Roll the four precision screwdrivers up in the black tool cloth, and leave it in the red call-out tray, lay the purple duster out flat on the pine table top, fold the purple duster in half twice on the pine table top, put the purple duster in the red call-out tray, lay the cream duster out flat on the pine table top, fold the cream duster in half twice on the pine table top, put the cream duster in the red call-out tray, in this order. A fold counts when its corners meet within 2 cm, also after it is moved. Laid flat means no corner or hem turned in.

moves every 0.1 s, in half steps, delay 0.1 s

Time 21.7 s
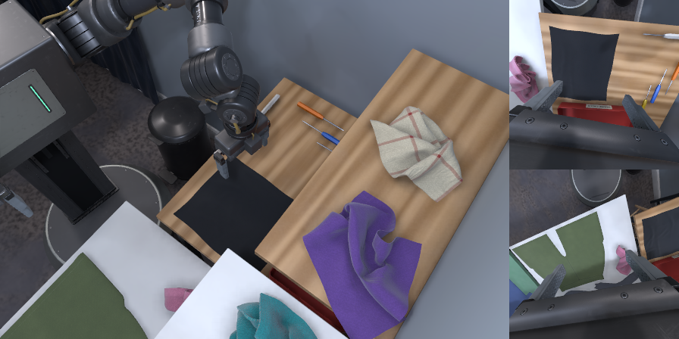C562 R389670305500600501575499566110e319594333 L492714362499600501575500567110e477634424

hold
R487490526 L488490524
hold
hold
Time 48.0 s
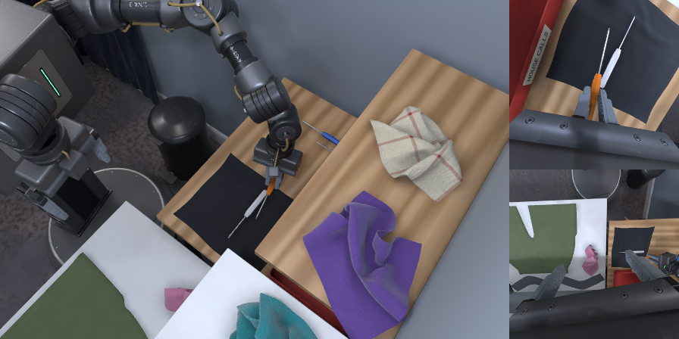C562 R423667331500600500546500589110e349593330 L505753369488597477413500549015e473665429

L488524443498518500500
L492530449498512500500
L495530455500510500500
L498526468500508500500e481538454
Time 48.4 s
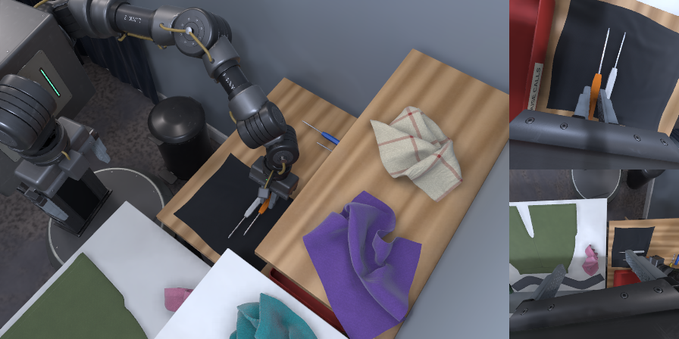C562 R423667331500600500546500589110e349593330 L503758357485597479420501560015e468671416

L497522481e488530474
L498518491e494518490
L500514498e497514495
L500514500
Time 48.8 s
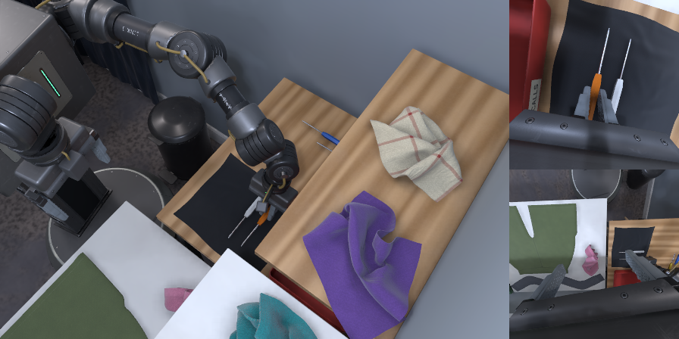C562 R423667331500600500546500589110e349593330 L502762354484597479421500562015e467676413

L498512500
L498508500
L500502500
hold
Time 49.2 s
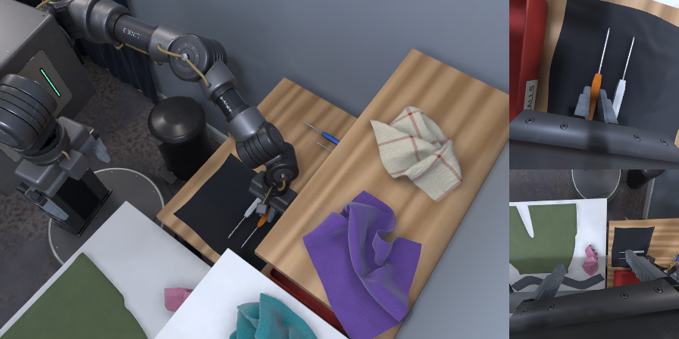C562 R423667331500600500546500589110e349593330 L502764354484597479421501562015e467678412

hold
L500500500500500500509
hold
hold
hold
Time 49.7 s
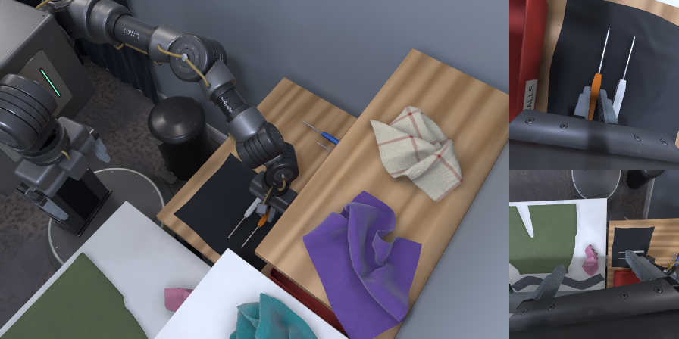C562 R423667331500600500546500589110e349593330 L502765354484597479421501562024e467678412

hold
hold
hold
L501482504
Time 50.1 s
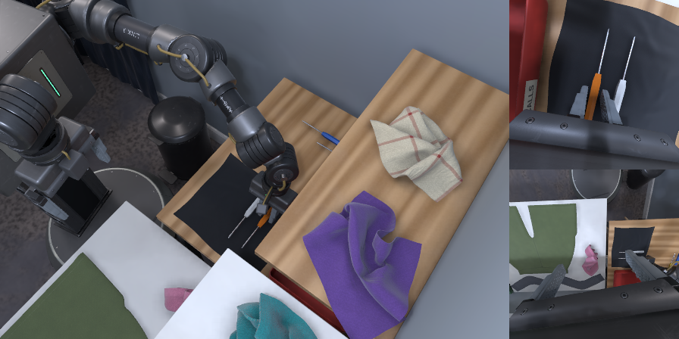C562 R423667331500600500546500589110e349593330 L502764354484597479421501562024e467678412

L504466509502500500504
L509458515
L510464517502496500500
L516474525500484500500
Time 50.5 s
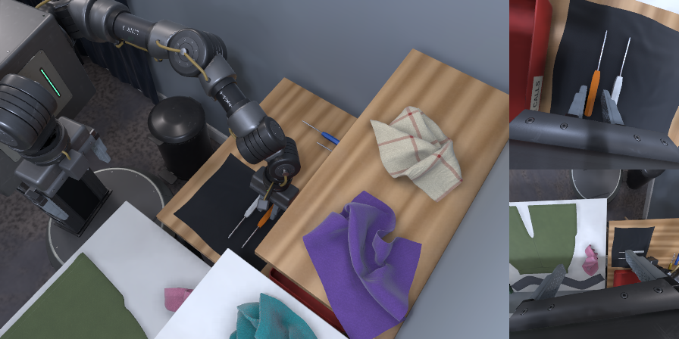C562 R423667332500600500546500589110e349593330 L503759355484597480421500562028e467674413

L523484533498472500500
L529490540498466500500
L532494543498464500500
L532496543500464500500
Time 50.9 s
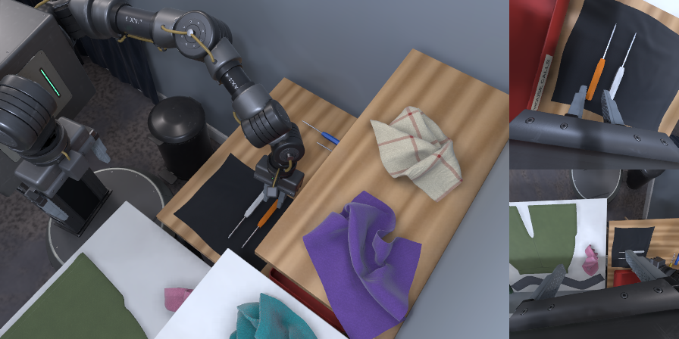C562 R423667332500600500546500589110e349593330 L508755362489597476411501545028e472670425

L532496543500464500500
L533496541498464500500
L532496543498464500500
L532496543498464501500
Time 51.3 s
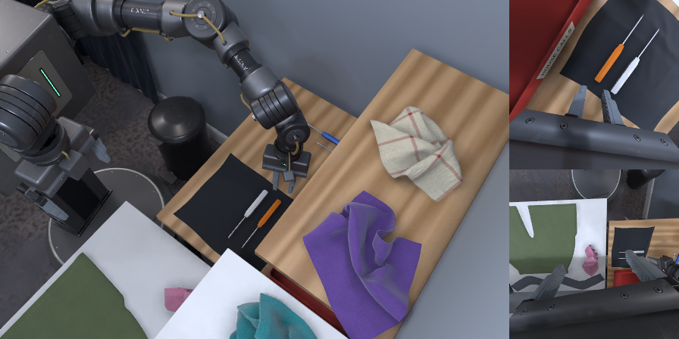C562 R423667331500600500546500589110e349593330 L515754371496596473402501521028e476670435

L532496543498464500500
L532496543498464500500
L532496543500464500500
L532496543500464500500
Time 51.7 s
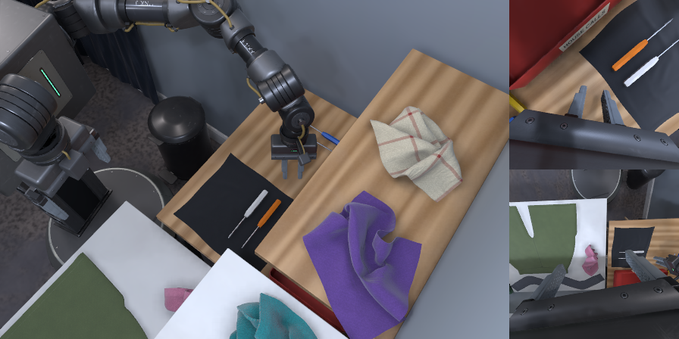C562 R423667331500600500546500589110e349593330 L521754379502596472400501499028e477671443

L532496543498464500500
L532496543498464500500
L532496543498464500500
L533496541498464500500
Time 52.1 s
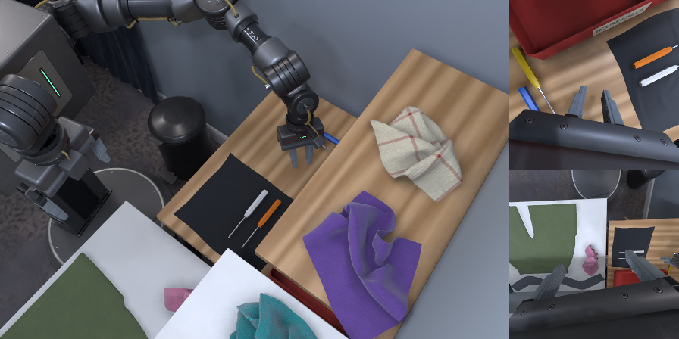C562 R423667332500600500546500589110e349593330 L528753389510596473405501470028e479671452

L531496541500464500500
L532496543500464500500
L532496543498464500500
L532496543498464500500
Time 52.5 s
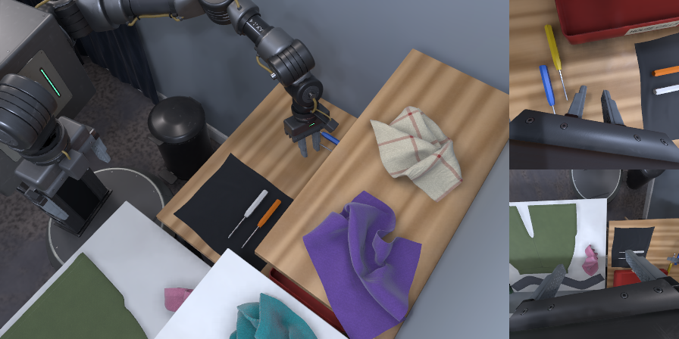C562 R423667331500600500546500589110e349593330 L535752398516595475415501447028e479672457

L530496543500464500500
L533500541500464500500
L533504539498466500500
L533514533500480500500
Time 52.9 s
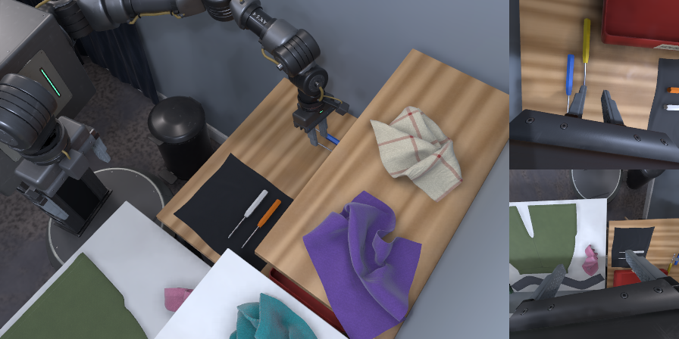C562 R423667332500600500546500589110e349593330 L542752406522595479432500427028e479674459

L532524529500492498500
L530532522
L528534521
L519530513
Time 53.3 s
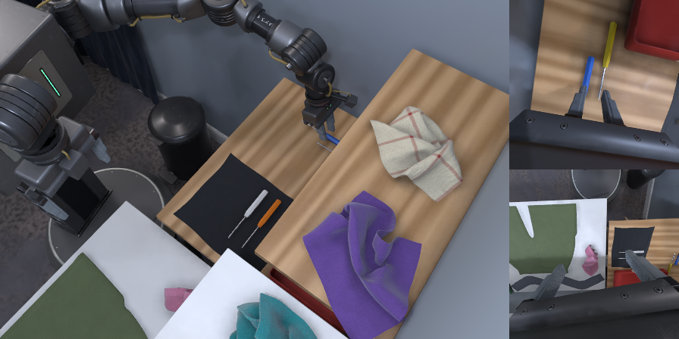C562 R423667332500600500546500589110e349593330 L547756411524595481437500423028e479677457

L514524503500500500500
L509520498
L507518498
L505520495
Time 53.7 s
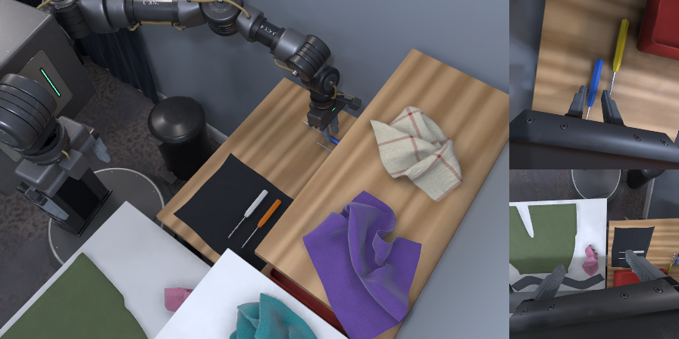C562 R423667331500600500546500589110e349593330 L551762413524595481437500423028e479682453

L503518495
L503510497
hold
L500500500
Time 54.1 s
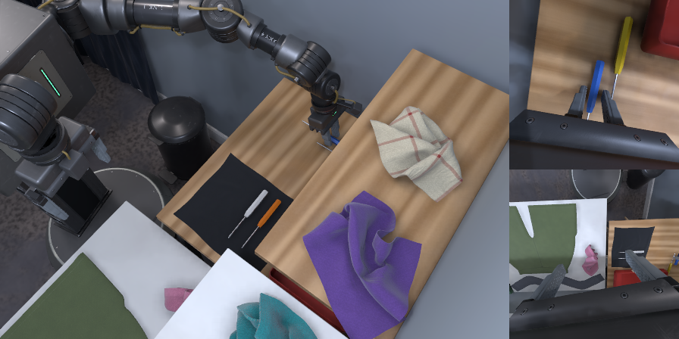C562 R423667331500600500546500589110e349593330 L552765412524595481437500423028e479684450

hold
hold
L500500500500500500497
hold
L500500500500500500497
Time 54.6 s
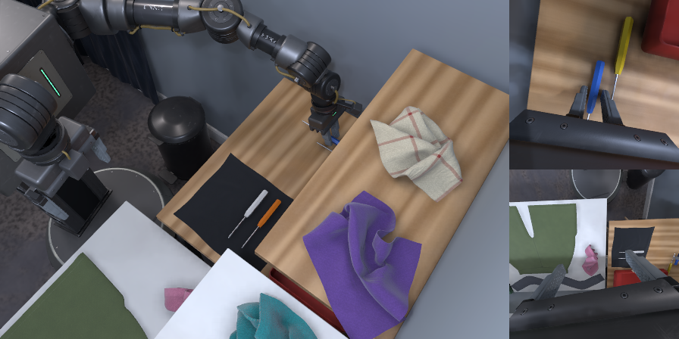C562 R423667332500600500546500589110e349593330 L552765412524595481437500423025e479684450

hold
L498500500500500500497
hold
L500498500500500500497
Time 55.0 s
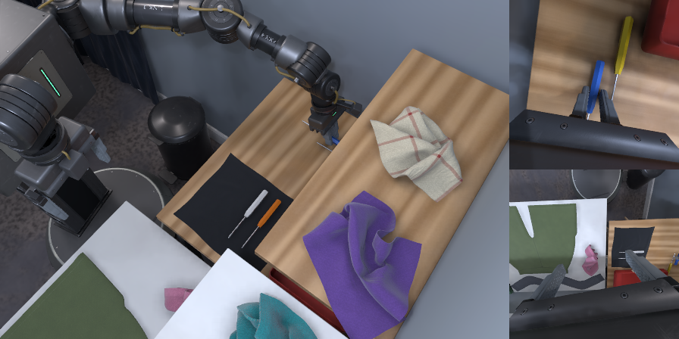C562 R423667332500600500546500589110e349593330 L551765412524595481436500423020e479684451

hold
L500500500500500500497
hold
L500500500500500500497
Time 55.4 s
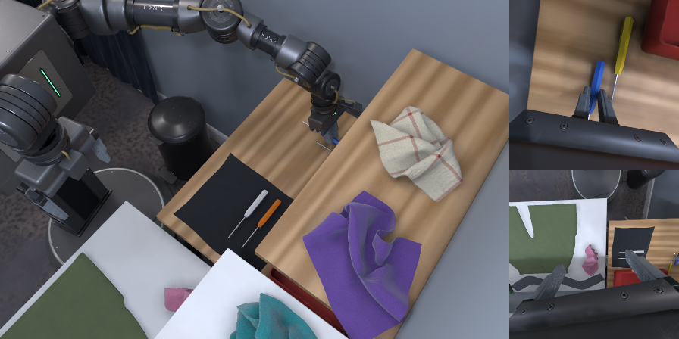C562 R423667332500600500546500589110e349593330 L552765412524595481437500423015e479684450

hold
L500500500500500500497
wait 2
L496488499
L491476496500502500497
L491466496
L489466495
